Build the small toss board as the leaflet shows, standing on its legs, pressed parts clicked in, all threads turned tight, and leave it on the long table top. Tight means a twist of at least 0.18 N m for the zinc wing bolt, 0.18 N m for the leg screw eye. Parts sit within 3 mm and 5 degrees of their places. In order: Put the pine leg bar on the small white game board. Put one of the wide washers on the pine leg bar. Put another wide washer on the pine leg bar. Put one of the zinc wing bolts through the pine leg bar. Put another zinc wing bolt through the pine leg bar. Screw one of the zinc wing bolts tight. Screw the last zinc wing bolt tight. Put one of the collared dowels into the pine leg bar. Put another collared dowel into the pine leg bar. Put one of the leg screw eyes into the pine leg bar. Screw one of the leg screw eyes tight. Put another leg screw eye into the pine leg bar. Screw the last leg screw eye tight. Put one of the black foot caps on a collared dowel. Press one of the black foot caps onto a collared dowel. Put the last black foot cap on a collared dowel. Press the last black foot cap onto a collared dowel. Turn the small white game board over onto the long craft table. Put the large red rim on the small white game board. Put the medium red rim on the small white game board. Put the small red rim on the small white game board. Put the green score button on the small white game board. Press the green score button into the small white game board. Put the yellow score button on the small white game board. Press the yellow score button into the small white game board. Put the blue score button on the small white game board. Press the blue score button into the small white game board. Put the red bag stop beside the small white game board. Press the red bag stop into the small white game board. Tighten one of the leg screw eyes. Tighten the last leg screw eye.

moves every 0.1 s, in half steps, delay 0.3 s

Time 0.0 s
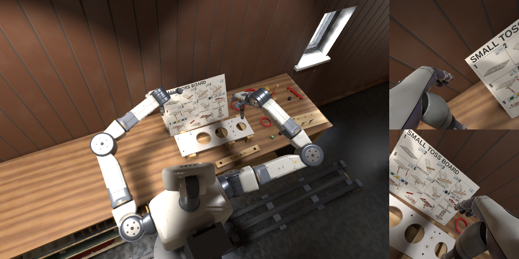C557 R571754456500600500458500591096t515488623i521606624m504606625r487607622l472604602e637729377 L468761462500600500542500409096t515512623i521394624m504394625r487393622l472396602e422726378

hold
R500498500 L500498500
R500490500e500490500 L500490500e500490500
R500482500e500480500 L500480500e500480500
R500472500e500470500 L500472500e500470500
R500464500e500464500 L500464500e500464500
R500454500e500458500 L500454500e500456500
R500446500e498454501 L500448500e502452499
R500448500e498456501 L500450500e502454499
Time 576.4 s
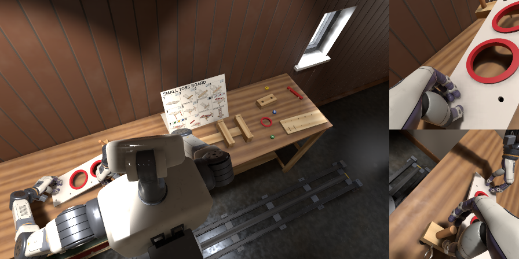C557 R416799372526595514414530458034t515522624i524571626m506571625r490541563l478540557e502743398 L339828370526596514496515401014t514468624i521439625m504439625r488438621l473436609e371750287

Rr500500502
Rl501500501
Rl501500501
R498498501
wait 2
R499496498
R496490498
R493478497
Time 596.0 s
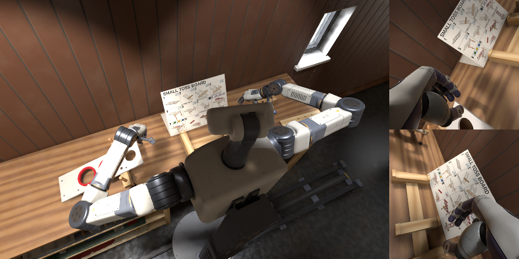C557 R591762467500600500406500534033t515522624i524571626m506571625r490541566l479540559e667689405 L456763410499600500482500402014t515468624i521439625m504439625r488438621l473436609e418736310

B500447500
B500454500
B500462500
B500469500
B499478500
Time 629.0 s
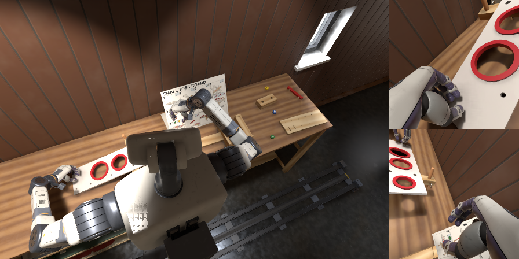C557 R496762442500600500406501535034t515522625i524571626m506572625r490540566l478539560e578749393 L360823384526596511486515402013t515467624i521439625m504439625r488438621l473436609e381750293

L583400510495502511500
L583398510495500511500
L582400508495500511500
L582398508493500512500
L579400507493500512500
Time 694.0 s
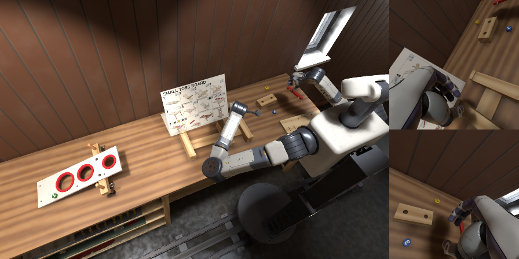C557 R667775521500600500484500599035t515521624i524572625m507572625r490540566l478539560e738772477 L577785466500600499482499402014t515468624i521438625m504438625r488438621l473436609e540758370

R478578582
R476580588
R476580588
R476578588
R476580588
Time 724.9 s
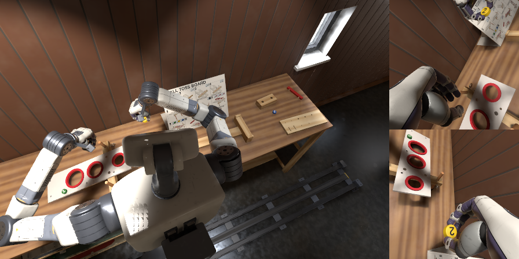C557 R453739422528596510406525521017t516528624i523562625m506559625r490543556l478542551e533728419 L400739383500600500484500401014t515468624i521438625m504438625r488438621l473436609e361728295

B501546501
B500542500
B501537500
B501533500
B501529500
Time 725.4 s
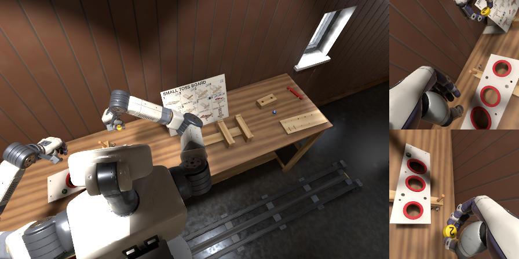C557 R426739410528596510406525521017t515528624i523562625m506559625r490543556l478542551e506728407 L374739371500600499484500401014t515468624i521438625m504438625r488438621l473436609e335728283

B501524501
B500519501
B500514500
B500509500
B500505500
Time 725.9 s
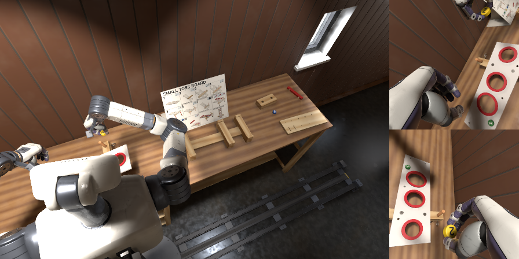C557 R410739403528596510406525521017t515528624i523562625m506559625r490543556l478542551e490728400 L358739364500600500484500401014t515468624i521438625m504438625r488438621l473436609e319728275

hold
hold
hold
hold
hold
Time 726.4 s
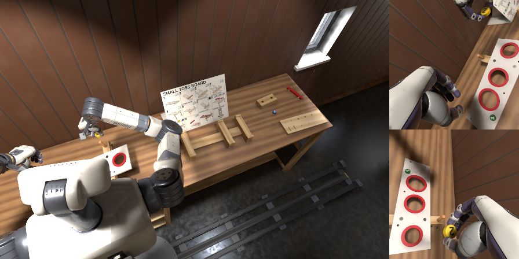C557 R407739401528596510406525521017t515528624i523562625m506559625r490543556l478542551e486728398 L354739362500600500484500401014t515468624i521438625m504438625r488438621l473436609e315728273

hold
hold
hold
hold
hold
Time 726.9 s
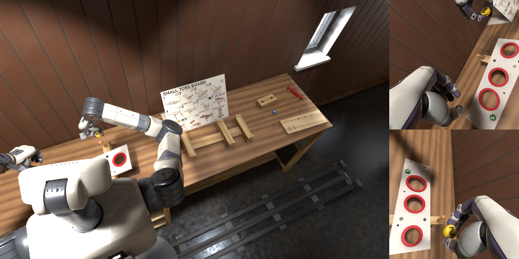C557 R407739401528596510406525521017t515528624i523562625m506559625r490543556l478542551e487728398 L354739362500600499484500401014t515468624i521438625m504438625r488438621l473436609e315728273

hold
hold
hold
hold
hold
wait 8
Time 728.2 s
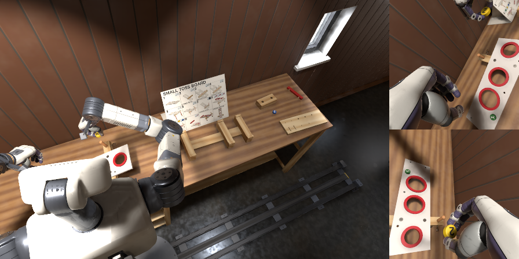C557 R407739401528596510406525521017t515528624i523562625m506559625r490543556l478542551e486728398 L354739362500600499484499401014t515468624i521438625m504438625r488438621l473436609e315728273

R493516493e504496502 L495522503501500497500
R483534485e504494502 L487548506502500496500
R470562472e496512493 L476582511504500492500
R457582461 L468606517505502489500
R450596454 L464624519504502488500
R449598455 L463626520506502487500
R451602455 L464630519507500488500
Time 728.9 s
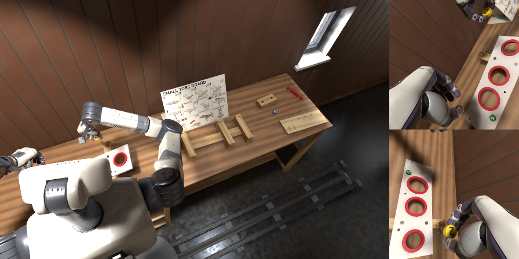C557 R404746398528596510406525521017t515528624i523562625m506559625r490543556l478542551e486728397 L352748363503600501484501401014t515468624i521438625m504438625r488438621l473436609e316730268

R451600455 L466628518507500488500
R450600454 L467628519507502488500
R450600454 L466628520506502487500
R451600455 L463628520506500487500
R451600455 L464628519507500488500
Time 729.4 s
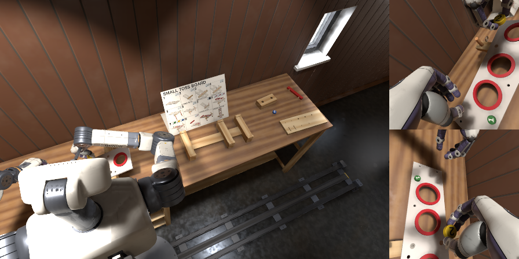C557 R391771387528595509406526521017t515528624i523562625m506559625r490543556l478542551e479740389 L344781368514599504483507402014t515468624i521438625m504438625r488438621l473436609e323739261

R455596458 L471618517506500491500
R461588463 L477604515504500492500
R479574476 L489576512504500495500
R493556490 L501552509
R504536499 L506534506
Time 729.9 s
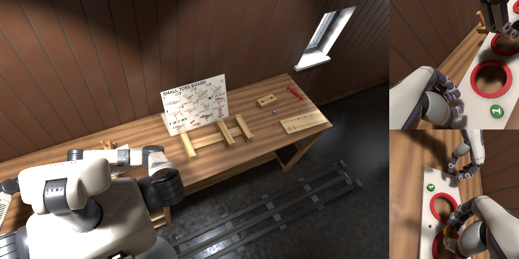C557 R378797375528595509406526521017t515528624i523562625m506559625r490543556l478542551e469749378 L335813373526596509483513402014t515468624i521438625m504438625r488438621l473436609e332750269

R506522501 L507526503
L506520501
L504516502
L503510501
L503510501
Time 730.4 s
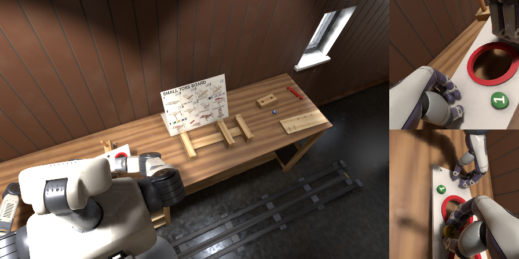C557 R376810372528596510406525521017t515528624i523562625m506559625r490543556l478542551e467753372 L335827376528595510483515403014t515468624i521438625m504438625r488438621l473436609e338755276

hold
hold
Lt499500500
hold
hold
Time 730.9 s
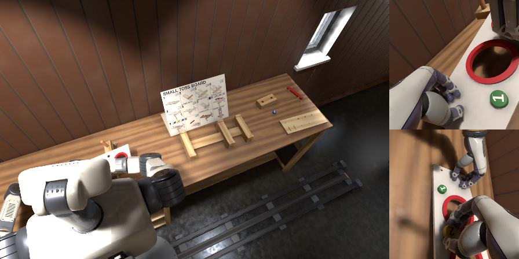C557 R376810372528596510405525521017t515528624i523562625m506559625r490543556l478542551e468753372 L335828376528596510483515403014t516468624i521439625m504438625r488438621l473436609e339756277

hold
Lt498499500
R498502504
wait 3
R502504503503498498500e500494507
R506508506505498497500
R510514508507498496500
R510516508507498496500 Lt497499500
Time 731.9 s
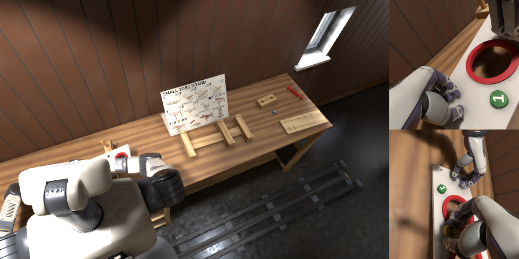C557 R376811372528596510406525521017t515528624i523562625m506559625r490543556l478542551e468753372 L335828376528596510483515403014t516468624i521439625m504438625r488438621l473436609e339756277

R506514506
R504510502502500499500 Li500501500
R501508502
R501506502
hold
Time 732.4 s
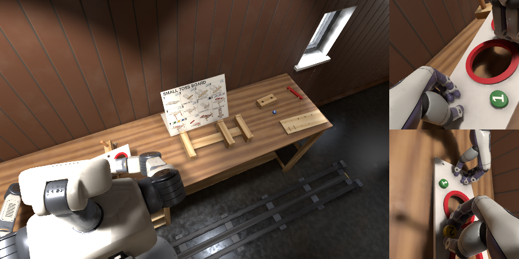C557 R378813374530594515406527521017t515528624i523562625m506559625r490543556l478542551e468753373 L335828376528596510483515403014t515468624i521439625m504438625r488438621l473436609e339756277

hold
R499502503
Li500499500
hold
Rt500508498i499497499m500495497
Rt500501500i500499500m500499500
Rt500498500i500502500m500502500
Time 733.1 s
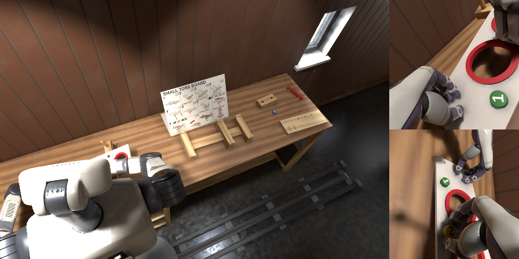C557 R379814374530594515406527521017t515528624i523562625m506559625r490543556l478542551e468753373 L335828376528596510483515403014t515468625i521439625m504438625r488438621l473436609e339756277

Rt500496500i500504500m500504500
Rt500492500i500510500m500512500r500499502l500499501
Ri500508500m500512500r500500504l501497503
Rt500498500m500508500r500499504l500499504
Rm500502500r501497504l501499503 Lt497500499
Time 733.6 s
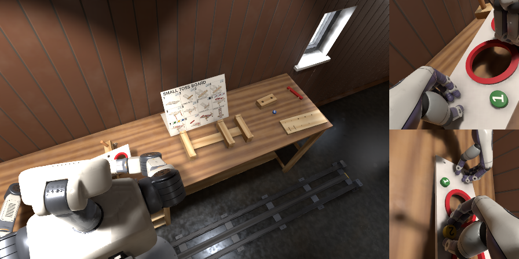C557 R379814374530594515406527521024t515524624i523565625m506563625r490543556l478542551e468753373 L335828376528596510483515403014t515468625i521439625m504438625r488438621l473436609e339756277

Rr500497504l501499505
Rr500499504
Rr500501503l500500504
Rr500500502l500500502
Rr500500502
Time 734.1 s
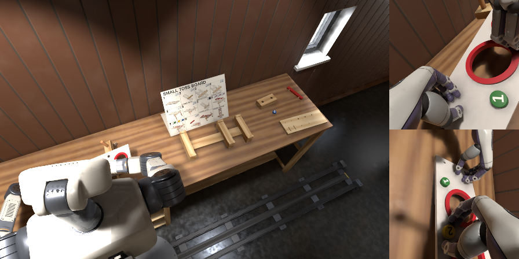C557 R379814374530594515406527521036t515521624i523572625m506572625r490540563l479539557e468753373 L335828376528595510483515403014t514468624i521439625m504438625r488438621l473436609e339756277

hold
R498498501 Lt499500501
R496496501
R494490502
R491486501 Li500499501
R482488502
R474498505 Lt499501501
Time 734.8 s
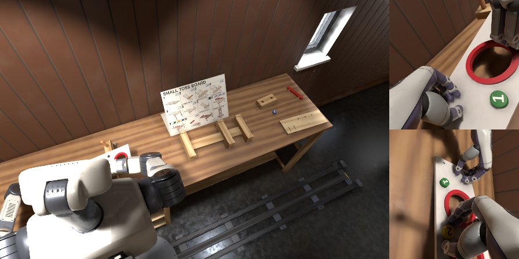C557 R378813374530594515406527521036t515521624i523572625m506572625r490540566l479539560e468753373 L335828376528595510483516403013t514467624i521439625m504438625r488438621l473436609e339756277

R472508509 Li500499500
R478510507 Lt500501500
R484506505
hold
hold
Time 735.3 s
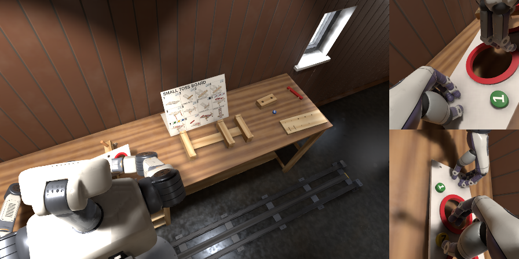C557 R373813375531594515406527521036t515521624i523572625m506572625r490540566l479539560e464752372 L335828376528596510483516403013t514467625i521439626m504438625r488438621l473436609e339756277

hold
hold
R500508500
R500514500 Lt500502500
R500516500
R498514501
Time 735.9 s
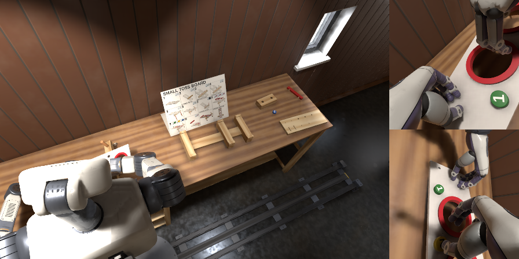C557 R372813375530594515406527521036t515521624i523572625m506572625r490540566l479539560e462751372 L335828376528596510483516403014t515467624i521439625m504438625r488438621l473436609e339756277

R501518502 Lt500501501
R501520502t501503500 Li500499500
hold
R505520504t503506500 Lt500502501
R506518506t504507499
